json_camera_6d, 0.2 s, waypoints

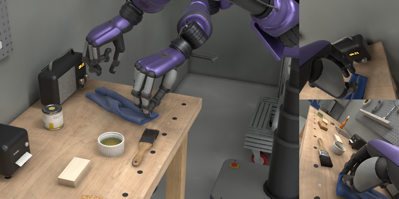R -6 32 1811, -29 93 23, -72 -5 -69, 0, tips 30 76 214, 42 99 219, 9 92 216, -18 75 98, -39 74 89. L -178 -126 1949, -2 88 48, 100 -2 8, 30, tips 26 -54 218, 41 -110 219, 11 -110 219, -17 -70 116, -37 -69 104. Camera 940, 0 -88 -48
{"right": {"position": [-0.006, 0.032, 1.811], "rotation": [0.634, 0.362, -0.683, -0.717, -0.053, -0.695], "gripper": 0.000, "thumb": [0.030, 0.076, 0.214], "index": [0.042, 0.099, 0.219], "middle": [0.009, 0.092, 0.216], "ring": [-0.018, 0.075, 0.098], "little": [-0.039, 0.074, 0.089]}, "left": {"position": [-0.178, -0.126, 1.949], "rotation": [-0.077, -0.483, 0.872, 0.997, -0.022, 0.076], "gripper": 0.030, "thumb": [0.026, -0.054, 0.218], "index": [0.041, -0.110, 0.219], "middle": [0.011, -0.110, 0.219], "ring": [-0.017, -0.070, 0.116], "little": [-0.037, -0.069, 0.104]}}

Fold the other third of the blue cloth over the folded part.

{"right": {"position": [-0.006, 0.031, 1.811], "rotation": [0.635, 0.362, -0.683, -0.717, -0.053, -0.695], "gripper": 0.000, "thumb": [0.031, 0.110, 0.198], "index": [0.037, 0.077, 0.210], "middle": [0.009, 0.079, 0.209], "ring": [-0.017, 0.075, 0.097], "little": [-0.037, 0.072, 0.090]}, "left": {"position": [-0.178, -0.126, 1.952], "rotation": [-0.223, -0.460, 0.859, 0.975, -0.101, 0.199], "gripper": 0.029, "thumb": [0.026, -0.054, 0.218], "index": [0.041, -0.110, 0.219], "middle": [0.011, -0.110, 0.219], "ring": [-0.017, -0.070, 0.116], "little": [-0.037, -0.069, 0.103]}}
